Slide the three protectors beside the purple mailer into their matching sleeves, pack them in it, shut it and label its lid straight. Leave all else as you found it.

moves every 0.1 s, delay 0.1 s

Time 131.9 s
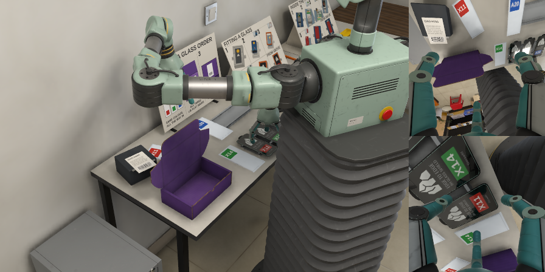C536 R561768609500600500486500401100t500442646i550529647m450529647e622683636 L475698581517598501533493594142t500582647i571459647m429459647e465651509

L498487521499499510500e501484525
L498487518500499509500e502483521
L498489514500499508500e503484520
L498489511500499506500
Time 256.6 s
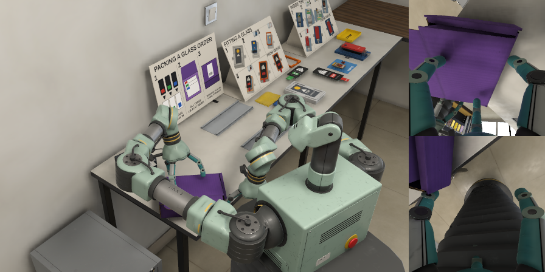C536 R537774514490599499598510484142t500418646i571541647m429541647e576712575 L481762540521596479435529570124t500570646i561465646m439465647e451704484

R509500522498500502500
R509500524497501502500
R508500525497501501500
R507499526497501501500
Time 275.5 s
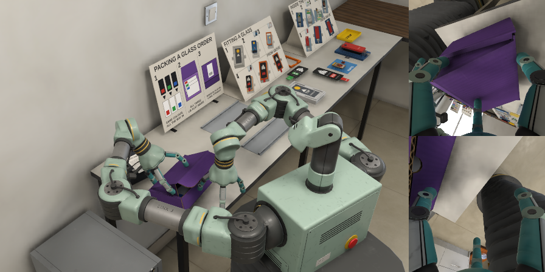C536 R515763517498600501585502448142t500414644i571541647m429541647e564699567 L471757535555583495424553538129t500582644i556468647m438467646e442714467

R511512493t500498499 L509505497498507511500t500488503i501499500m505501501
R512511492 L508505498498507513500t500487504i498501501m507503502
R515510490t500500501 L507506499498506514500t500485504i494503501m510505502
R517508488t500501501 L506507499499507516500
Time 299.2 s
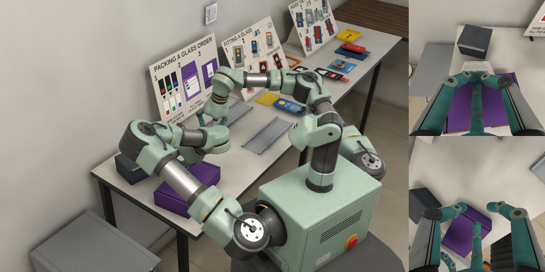C536 R505744589479597511585524453043t500470647i525515647m474515647e587690577 L477744546439567542521462590000t500508646i505498644m493496646e459677482

L546500487
L524500492500496500500t500493497i494503497m508505495
hold
hold
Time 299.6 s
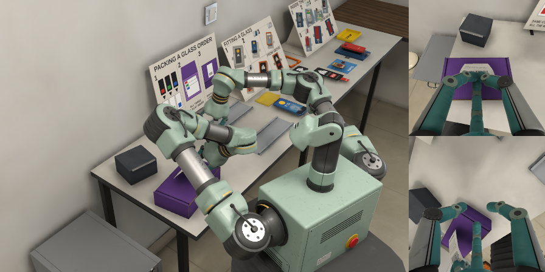C536 R505744589479597511585524453043t500470647i525515647m474515647e587691577 L491744542435566536513463592000t500508646i505498644m493496646e473673495

hold
hold
hold
R489501491 L499505502e501503502
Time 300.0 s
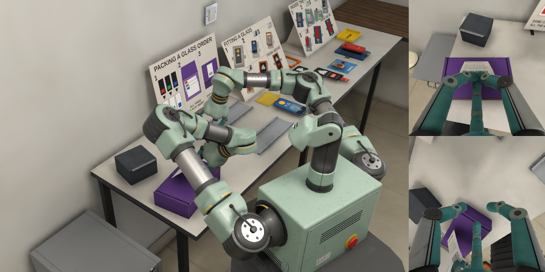C536 R505744589479597511585524453043t500470647i525515647m474515647e587691577 L491745542435567536513463592000t500508646i505498644m492496646e473673495

R477504484 L498511504e504503505
R467507477 L498513504500499500500
R464507476 L499512502
R464507475 L503512498
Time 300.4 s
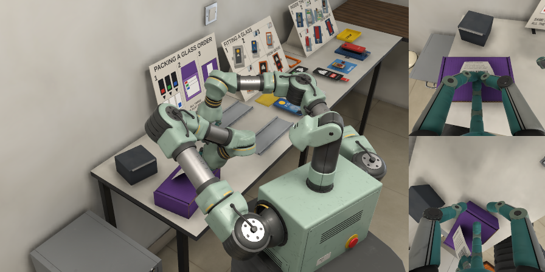C536 R497746584479597511585524453043t500470647i525515647m474515647e581691575 L491748544435567536512463592000t500508646i505498644m492496646e474673496

R465506475 L508514495
R466506475 L510515493
R468507474 L511515493
R471508471 L509516494
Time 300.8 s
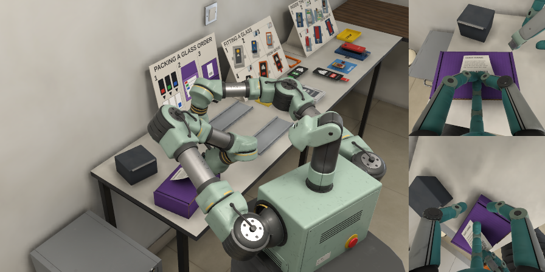C536 R485748576479597511585523453043t500470647i525515647m474515647e569693569 L493753542435567536512463592000t500508646i505498644m492496646e476676499

R475508467 L508515495
R479508464 L506514496
R482508462 L506511497
R484509461 L504509497
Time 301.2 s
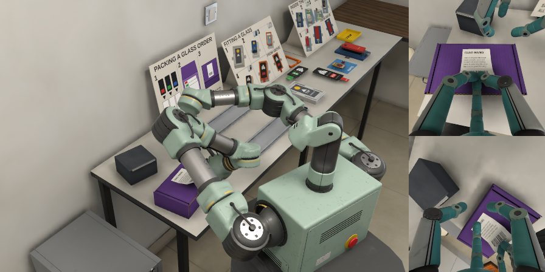C536 R476752565479597511585523453043t500470647i525515647m474515647e560695563 L495759541435567536512463592000t500508646i505498644m492496646e478680503

R485508463 L503506498
R490506473
L502501499
hold
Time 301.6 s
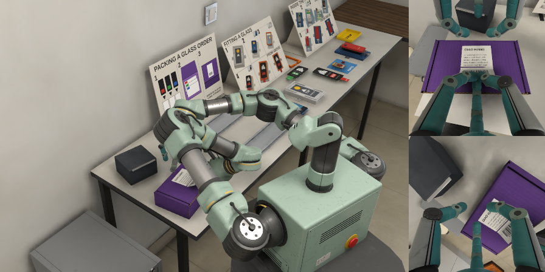C536 R471755554479597511585524453043t500470647i525515647m474515647e554696558 L496761540435567536512463592000t500508646i505498644m492496646e479682504

hold
hold
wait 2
R504506497
R506514496
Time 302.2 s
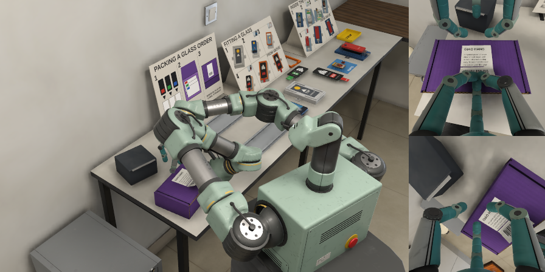C536 R471755553479597511585524453043t500470647i525515647m474515647e553696557 L496761540435567536512463592000t500508646i506498644m492495646e479682505

R507518496
R505517498
R503513499
R501509500
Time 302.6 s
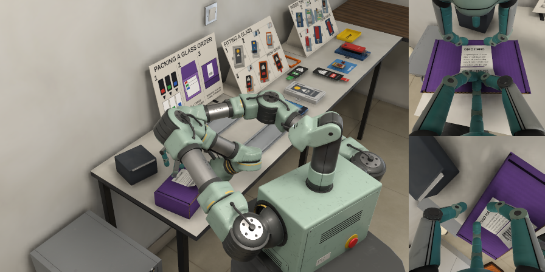C536 R473760553479597511585524453043t500470647i525515647m474515647e554699559 L496761540435567536512463592000t500508646i506498644m492495646e479682505

R501504500
R501502500
hold
hold
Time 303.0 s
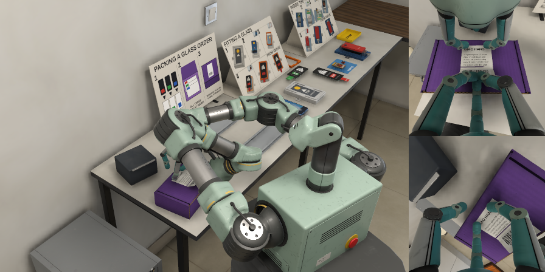C536 R473762552479597511585524453043t500470647i525514646m474515646e554701559 L496761540435567536512463592000t500508646i506498644m492495646e479682505

L501498499t500495497i495502497m507504496
L501497499t500501499i501498500m501501498
Ri501501501 L505496497t500509500i508494502m494497500
L510496494t500511500i511493502m491495500e509494503
R501503500 L518494490m492495501e516489505
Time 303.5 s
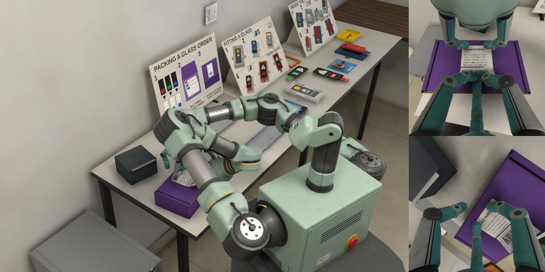C536 R473762552479597511585523453043t500470647i525515646m474515646e554701559 L496761540435567536512463592003t500510646i507496645m491495646e479682504

Ri502501501 L524490487m493496500e521486506
L531476483m495496500
R500503500i503500501 L534464481
Rm498500501 L526467485m499499500
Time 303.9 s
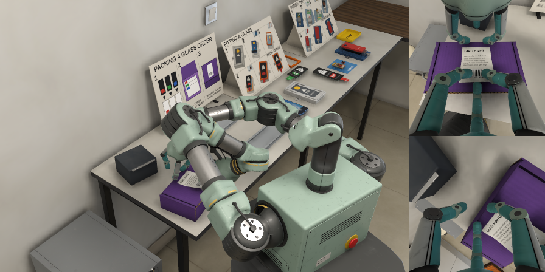C536 R473762552479597511585523453043t500470647i524516646m475515646e554701559 L502758537435567536512463592023t500519646i516491646m482490647e486677506

Ri504500501 L513481491m502501500
Rm498501501
L500498499
Ri505501502 Lm501501500
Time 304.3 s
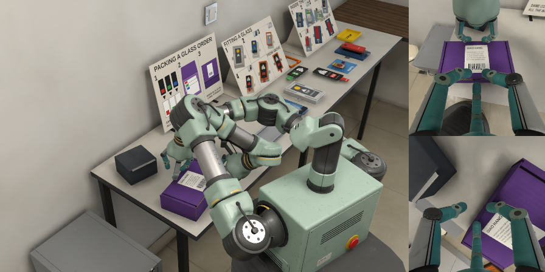C536 R473762552479597511585524453042t500470647i524515646m475514646e554701559 L509750533435567536512463592023t500519646i517490646m482489647e490671505

Rm497502501
hold
R503499498i505501502 L496498493499498498500t500509500i508495500m492496500
R505494496500499500500i506501502 L487497481498494493500t500518500i515491500m485491500
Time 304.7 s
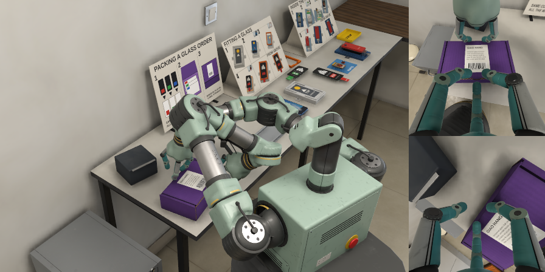C536 R473762552479597511585524453042t500470647i525514646m475514646e554701559 L509750533435567536512463592022t500519646i517490646m483490647e490671505

R513491492500498501500m496503502 L479495470497490488500t500525500i521488500m479488500
R525492485i504502501m499501501e517498515 L475494463496488486500t500526500i524486500m476486500
R529497483i498500500m501500500 L474493461495487486500
R523505487i496500499m502499499 L475493461495487486500
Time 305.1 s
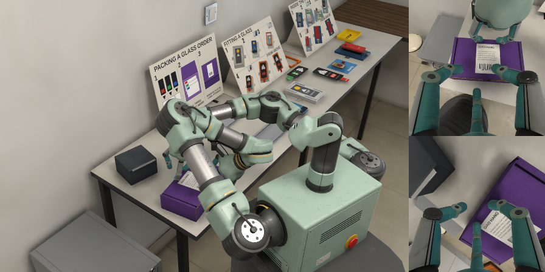C536 R476761550479597511586524454048t500470647i530515648m472516648e557700562 L503749525440575528499465594067t500543647i535480647m465480647e479672499

R512508494 L475494462495487486500
R504506498500500499500 L474494462495487485500
R502501499 L473494462495487485500
R503496498 L473494462495487485500
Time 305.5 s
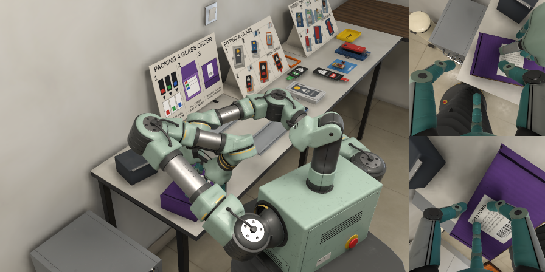C536 R482762547478597511586525455044t500470647i527514646m473515646e561701565 L495747512450585515480472594089t500552646i546474646m454474647e461675484

R515493492m501501500 L479495469496490488500
R534493482i499502500 L488497480
R541497479i499500500
R532504484i500499500 L502498498
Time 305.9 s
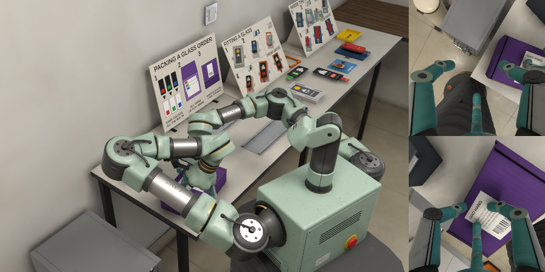C536 R486761545479597511586524455044t500470647i526515647m474515646e563699566 L487746500463593506465480591090t500552646i546473646m454474647e448679466

R516507492i500499500
R505506497 L501499500500499500500
R501500499
R499494500i500501500
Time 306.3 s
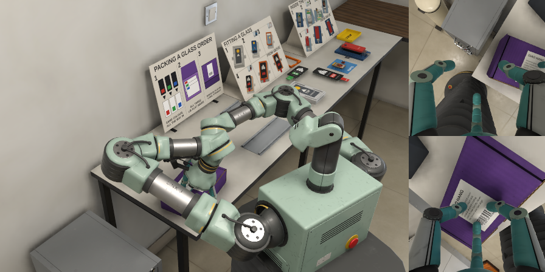C536 R494762541478597511586524455043t500470647i526514646m474515646e567699569 L487746500463593505464480591090t500552646i546473646m454474647e448679466

R499491500
Ri500501500
hold
hold
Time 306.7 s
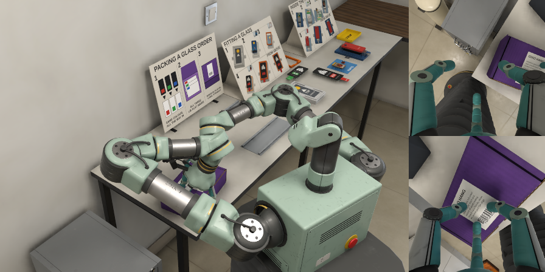C536 R493760541479597511586524455043t500470647i526515646m475515646e567698569 L487746500463593505464480591090t500552646i546473646m454474647e448679466

R501498500
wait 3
R502498501
hold
hold
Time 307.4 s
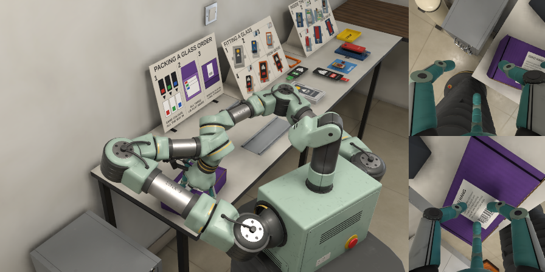C536 R493760541479597511586524455043t500470647i526515646m475515646e567698569 L487746500463593505464480591090t500552646i546473646m454474647e448679466

hold
hold
R504480508t500491500i507504500m492504500
R508463518t500483500i515509500m485508500
R515457535t500478500i519511500m481511500
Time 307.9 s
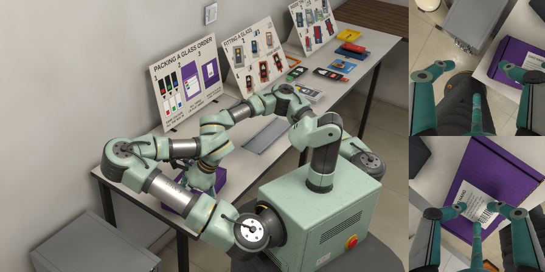C536 R494759542479597511586524455046t500469647i527515646m474516646e568697569 L487746500463593505464480591090t500552646i546473646m454474647e448679466

R522467548
R526476558
R526479563m496502500
R526480563
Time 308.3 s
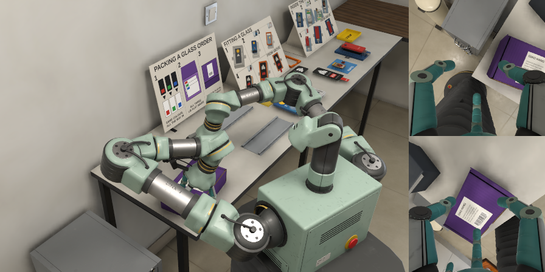C536 R499747556479597511586524455087t500448647i544526647m456526646e578690573 L487746500463593505464480591090t500552646i546473646m454474647e448679466

R526480562
R526480562
R525481559
R518486542
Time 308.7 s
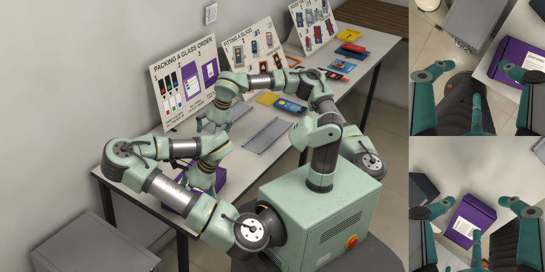C536 R508740578479597511586524455089t500447647i545526646m454526647e590687577 L487746500463593505464480591090t500552646i546473646m454474647e448679466

hold
hold
hold
hold
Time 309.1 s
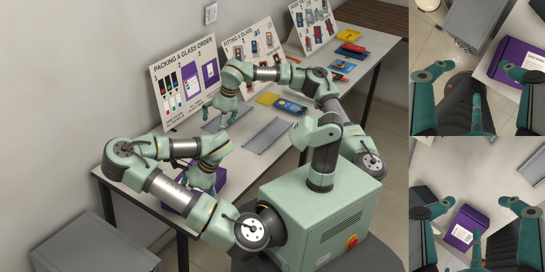C536 R512737589479597511586524455089t500447647i545526646m454526647e594686578 L487746500463593505464480591090t500552646i546473646m454474647e448679466

R501499499
hold
hold
R501499499
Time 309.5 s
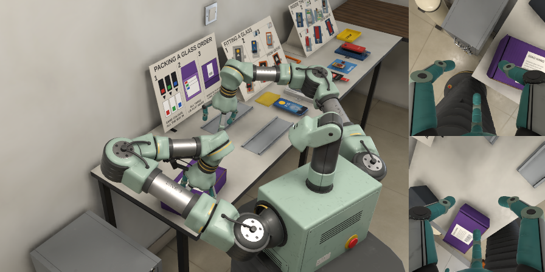C536 R512737589479597511586524455089t500447647i545526646m454526647e594686578 L487746500463593505464480591090t500552646i546473646m454474647e448679466

hold
hold
hold
hold
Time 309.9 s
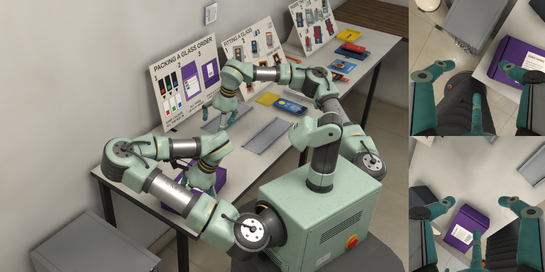C536 R512737589479597511586524455089t500447647i545526646m454526647e594686578 L487746500463593505464480591090t500552646i546473646m454474647e448679466

hold
hold
hold
hold
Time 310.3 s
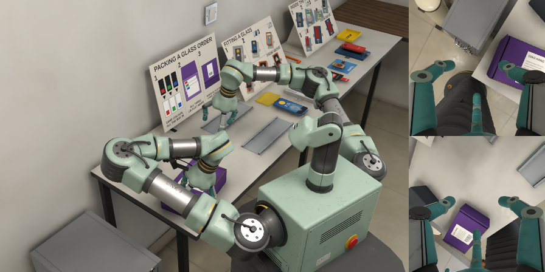C536 R512737589479597511586524455089t500447647i545526646m454526647e594686578 L487746500463593505464480591090t500552646i546473646m454474647e448679466

done
